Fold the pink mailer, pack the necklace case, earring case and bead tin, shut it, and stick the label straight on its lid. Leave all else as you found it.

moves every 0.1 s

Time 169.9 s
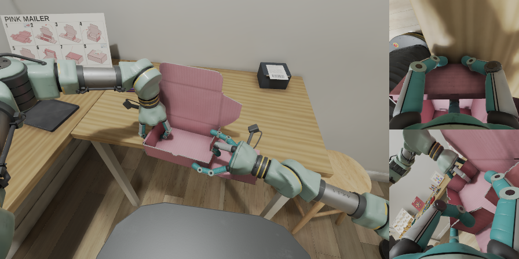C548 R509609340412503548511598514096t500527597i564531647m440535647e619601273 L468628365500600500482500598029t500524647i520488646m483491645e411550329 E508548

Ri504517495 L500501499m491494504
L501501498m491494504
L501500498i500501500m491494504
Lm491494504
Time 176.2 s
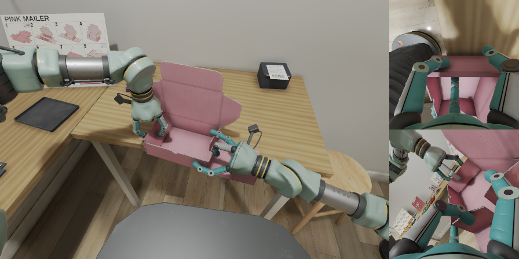C548 R509609340412503548511598514093t500528600i565530648m444532646e619601273 L466618360500600501481499598057t500566647i515490646m478489646e406544326 E508548

L499498498517504495500i496499501m503495500
L500499497518504494500i496501500m506497500
L500499498519505494500i497503500m505500501
L500499498518505494500
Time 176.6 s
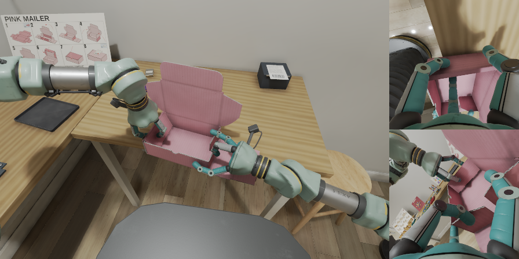C548 R509609340412503548511598514094t500528600i565530648m445533646e620601273 L466617360507597521485480597057t500567647i514490647m479484647e398546322 E508548

L500499498517508496500
L501498498515510498500i502500499m500505499
L501499498514513500500i504499500m500508498e491502493
L502499498512515502500i504499500m500508498
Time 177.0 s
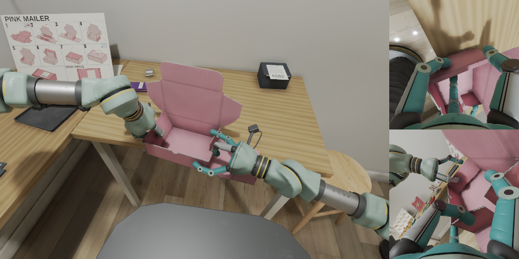C548 R509609340412503548511598514094t500528600i565530648m445532646e620601273 L466617360513592537493464593056t500567647i514492647m480487647e393548318 E508548

L501499498510516504500i502499500m501507498
L501499498508517506500i499500499m503504498
L501499498506517507500m504500499
L501499499505517508500i499500500m506495500
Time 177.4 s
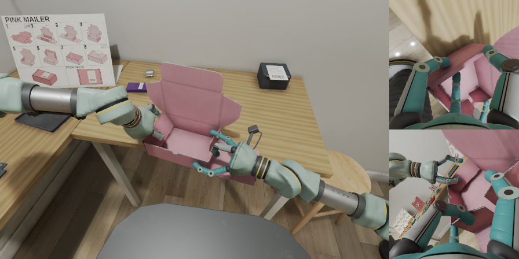C548 R509610340412503548511598514093t500528600i565530648m445533646e619601273 L467618360517588545515452587056t500567647i516491646m479494646e391548317 E508548

L501499499504514508500m504495501
L501499499502510506500m503494501
L501499499501506503500m502493501
L500500499m501493501
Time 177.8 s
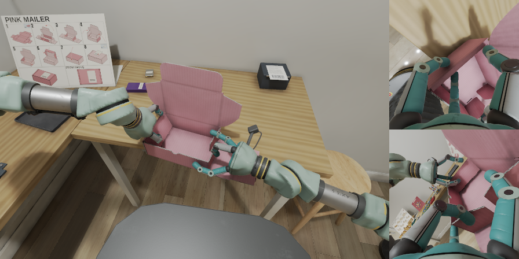C548 R509610340412503548511598514094t500528600i565530648m445533646e619601273 L467617360516587546530451582055t500567647i515491647m480490647e392547318 E508548

Lm501493500
Lm501496499
Lm501499499
Lm504504498
Lm502504501
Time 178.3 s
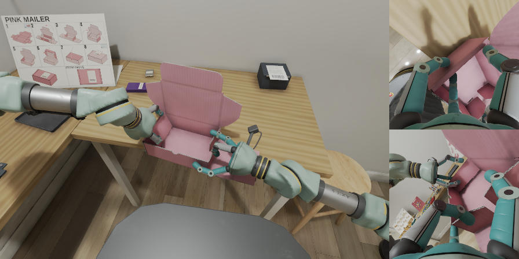C548 R509610340412503548511598514094t500528600i565530648m445533646e619601273 L467618359517587546531451582057t500567647i515491647m479486647e392547317 E508548

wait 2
Lm502502500
hold
Lm502502500
Lm502502500
Lm502502500
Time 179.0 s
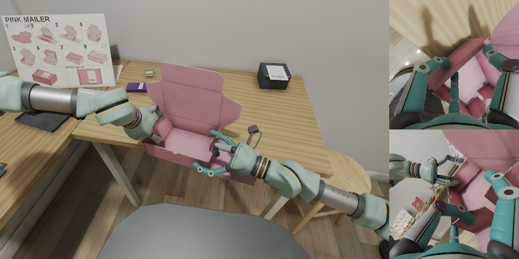C548 R509610340412503548511598514094t500528600i565530648m445533646e619601273 L467618359517587546531451582056t500567647i515491647m479489649e392547317 E508548

Lm502503500
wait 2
Lm502502500
Lt500499500m502503500
L500500500
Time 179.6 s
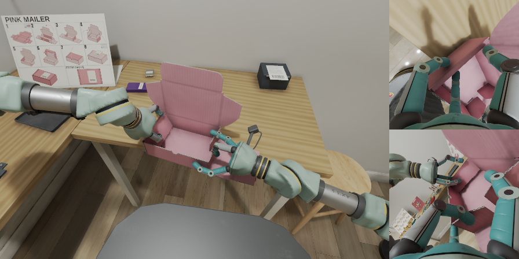C548 R509610340412503548511598514094t500528600i565530648m445533646e619601273 L467618359517587546531451582055t500566647i515491647m479493650e392547317 E508548

L500500501
L500500501499499500500m502502500
hold
hold
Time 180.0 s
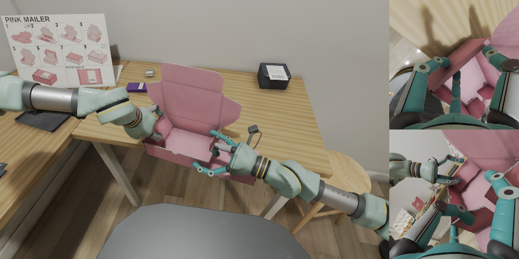C548 R509610340412503548511598514093t500528600i565530648m445533646e619601273 L467618360516588545531452582054t500566647i515491647m479495650e392547318 E508548

hold
Li498501500m513501496
Lm518501494
hold
Li497501500
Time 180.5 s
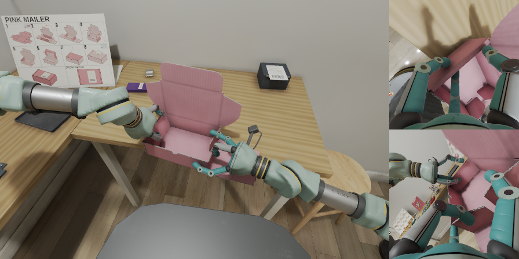C548 R509610340412503548511598514093t500528600i565530648m445533646e619601273 L468618360517588545531452582049t500566647i515492647m487495648e392547318 E508548

Li496502499
Li496502498
Li495503498
Li495502498
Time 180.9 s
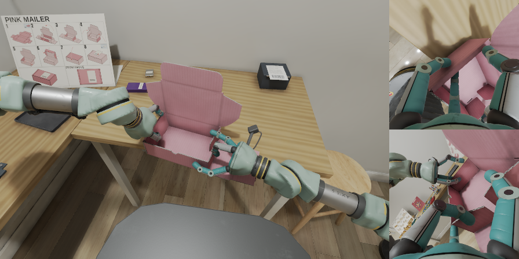C548 R509610340412503548511598514093t500528600i565530648m445532646e619601273 L468618360516588545531452582047t500566647i513493647m488495648e392547318 E508548

Li495502498
hold
hold
hold
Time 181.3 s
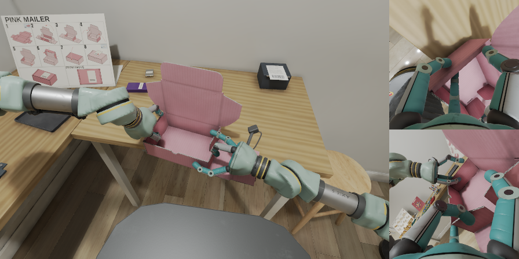C548 R509610340412503548511598514093t500528600i565530648m445532646e619601273 L467618360516588545531452582046t500566647i513493647m489495648e392547318 E508548

L499499500
L499500500500501501500
L499501500
L500501500
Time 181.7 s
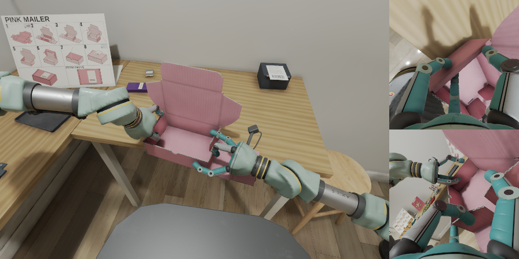C548 R509610340412503548511598514093t500528600i565530648m445532646e619601273 L467618360516588545532452582045t500566647i512493646m489495648e392547318 E508548

L500500500499500500500
L500500500
Rt500499499i496510498m495502500
Ri496512497m494502500
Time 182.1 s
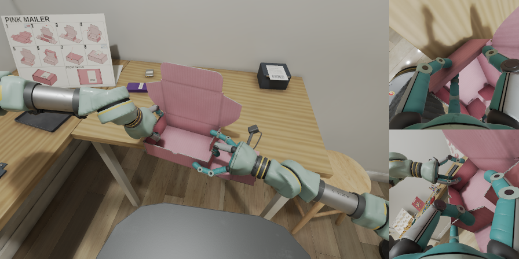C548 R509610340412503548511598514094t500528600i564529647m443533647e619601273 L467618360516588544531453582045t500566647i512494646m490495647e392547318 E508548

Rt500500501i497513496m494502500
Ri501515496m499500500
Rt500501500i504517497m502500500
Rt500499497i503516498
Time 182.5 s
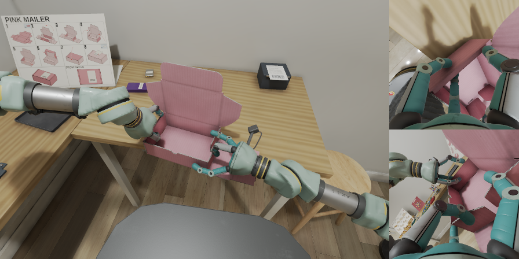C548 R509610340412503548511598514096t500528600i564530646m441534646e619601273 L467618360516588544531453582045t500566647i512494646m490495647e392547318 E508548

Ri500515499m502499500 Lt500501500i502498501m508504495
Rt500499498i499514500 Lt500504499i504497501m512505492
Ri497514500 Lt500507499i505496501
Ri498514500 Lt500508500i503496501m511504494
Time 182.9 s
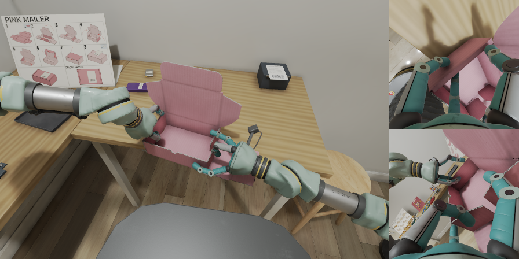C548 R509610340412503548511598514093t500527597i563530647m442533646e619601273 L467619360516588544531453583049t500571646i516491647m493498644e392547318 E508548

Ri501516498 Lt500499500i500498500
Ri504517497 Lt500494501i498501500
Rt500500501i506518495 Lt500493500i496503499
Ri507519494 Lt500496500i493505498
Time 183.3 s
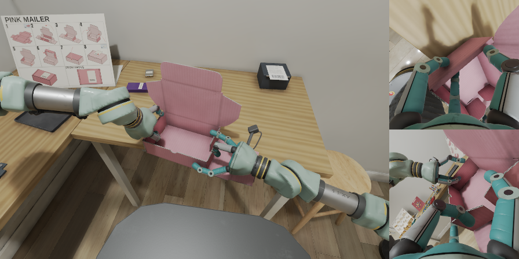C548 R509610340412503548511598514095t500527598i565531647m442533646e619601273 L468619360516588544532453582046t500567647i516491648m494499644e392547318 E508548

Rt500500501i505517494 Lt500498500i491507496
Rt500501501i504517494 Lt500501500i490507495
Rt500501502 Lt500503501i489507495
Rt500500501 Lt500504501i489506494
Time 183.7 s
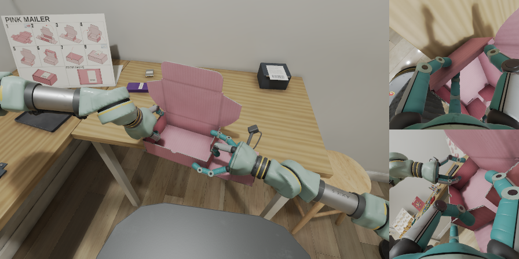C548 R509610340412503547511598514095t500528600i565531646m442533646e619601273 L467619360516588544532453582046t500570647i514494647m493500644e392547318 E508548

Rt500499498i505518496 Lt500504501i488504494
Ri504517497
Rt500499498i502516498
Ri501515498 Lt500490498i500496500
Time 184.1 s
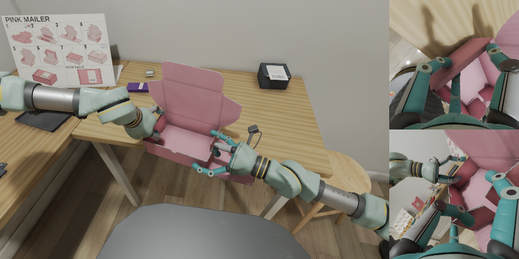C548 R509610340412503548511598514095t500527598i565531646m442533646e619601273 L467619360516588544531453582048t500573647i513494647m493501644e392547318 E508548

Ri501515498 Lt500492498i500495500
Lt500493497i500494500
Ri503516497 L500498499t500496498i497496499
Rt500501501i504517497 Lt500499500i495498498
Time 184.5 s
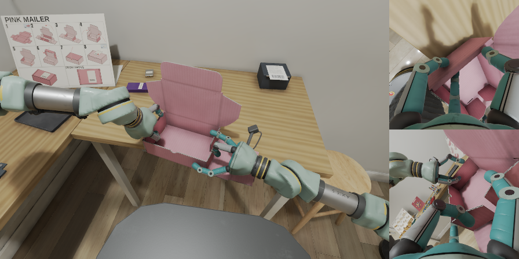C548 R509610340412503548511598514094t500526597i565531647m442533646e619601273 L467619360516588544532453582044t500564644i516489647m494499644e392547318 E508548

Ri505518496 Lt500501502i493502498
Rt500501502i506518495
Ri505518494
Rt500500502i503517494
Rt500500501i502516494 L499499500500500499500
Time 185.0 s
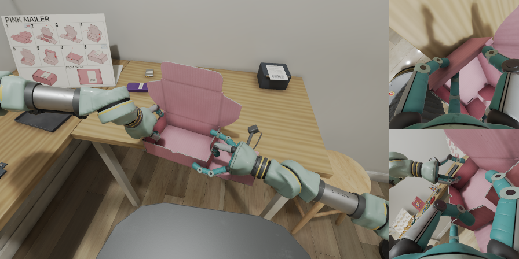C548 R509610340412503547511598514095t500528600i565531646m442533646e619601273 L468618360516588544532453582044t500565646i515490647m494499644e393547318 E508548

Rt500499498i503516495
Rt500499497i504517496 L499500500
Ri503516497 L499500500499500500500
Ri500515499 L500502500498500501500
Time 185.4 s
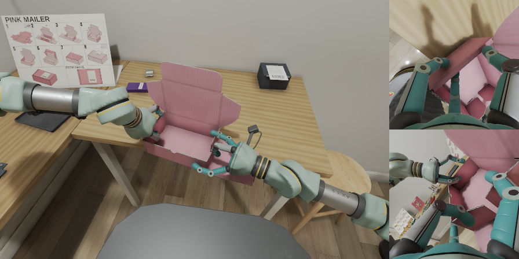C548 R509610340412503548511598514094t500527598i565531645m442533646e619601273 L467619360517588544531453582044t500565646i515490647m493499645e392548318 E508548

Ri498514500 L500503501497500501500t500501500i498503499
Ri496513501 L500504501497500501500t500505501i497505498
L500505501496499501500t500504501i496506497
Rt500501501i499514499 L500506501496499501500t500502502i494506497
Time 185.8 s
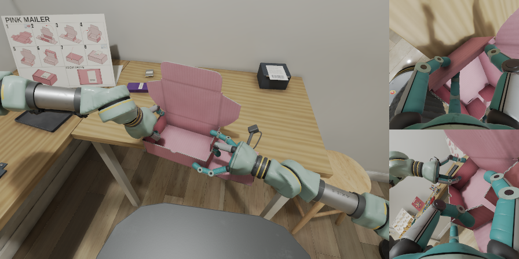C548 R509610340412503548511598514093t500527597i564530648m442533646e619601273 L467619361517589542532455583047t500571646i516493647m495500644e393548318 E508548

Ri501516498 Li491504496
Rt500501501i503517496 L499505501497500501500t500496502i488502496
Rt500500502i504517495
Rt500500502i502516495
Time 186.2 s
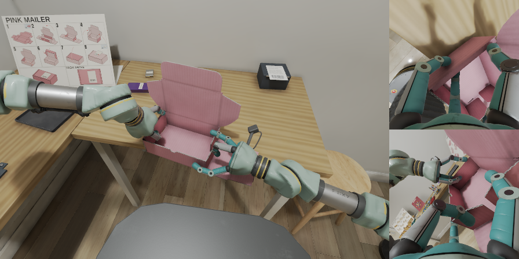C548 R509610340412503548511598514095t500528599i565531647m442533646e619601274 L468620361516590541533456584048t500574647i516494647m495501643e393547319 E508548

Rt500500501i501515495
Rt500499498i502516495
Rt500499497
Ri504517496
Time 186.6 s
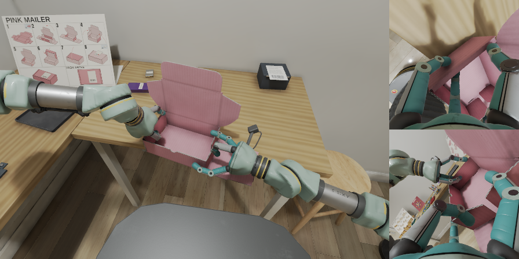C548 R509610340412503548511598514094t500527599i565531645m442533646e619601274 L468620361516590541533456583048t500574647i516494647m495501643e393547319 E508548

Ri502516498
Ri499514499
Ri497513500 L499506500496498501500
Ri497513500 L499507500495499501500
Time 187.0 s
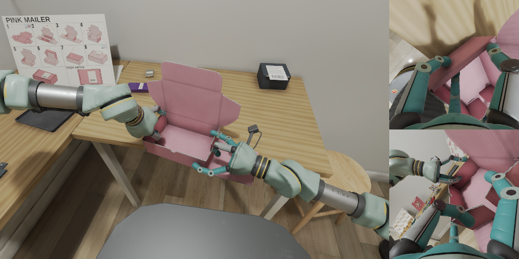C548 R509610340412503548511598514094t500527597i564531647m442533646e619601274 L468620361516590541533456584048t500574647i516494647m495501643e393547319 E508548

Rt500501501i497513500 L498509500494499501500
Ri499514499 Lt500489499i495497499e506499504
Rt500501501i500515498 L498509500495498501500t500490498i493495498
Rt500500502i502516497 L498509500t500488498i490494497
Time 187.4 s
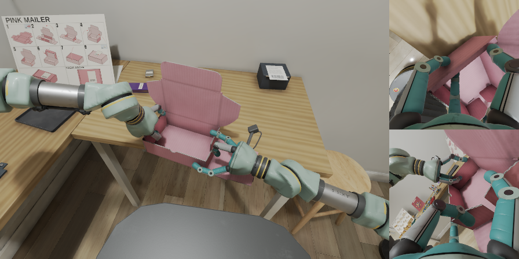C548 R509610340412503548511598514095t500528599i564531648m442533646e619601274 L468620362516591539534458584048t500573644i517492647m496500643e394547320 E508548

Rt500500502i503517496 L497509499t500484500i487494496
Rt500500501i504517495 Lt500481504i484495496
Rt500500497i504517494 L497508498495498501500t500488505i483497495
Rt500499497 L497509497
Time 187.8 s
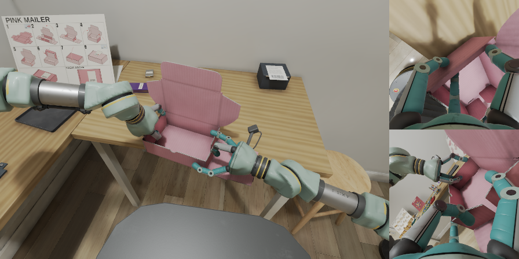C548 R509610340412503548511598514095t500527598i565531646m442533646e619601274 L468620362516591539534458584047t500571645i516490648m495499644e394547320 E508548

Ri505517495
Lt500494502i496504498
Ri504517497 Lt500492503i494506497
Ri502516498 L497509498496498501500t500490504i491507495
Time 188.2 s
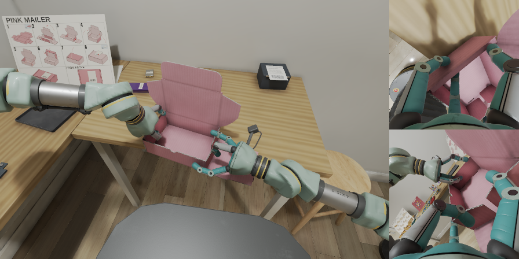C548 R509609340412503548511598514095t500526597i566532646m442533646e619601274 L468620362516591539534458584048t500573646i517493648m496500643e394547320 E508548

Ri500515499 L496506499498498500500t500486505i488506495
Rt500501501 L496503499500498499500t500483505i484504494
L496501499502497498500t500481503i483502493
Rt500501501 L495499498502497498500
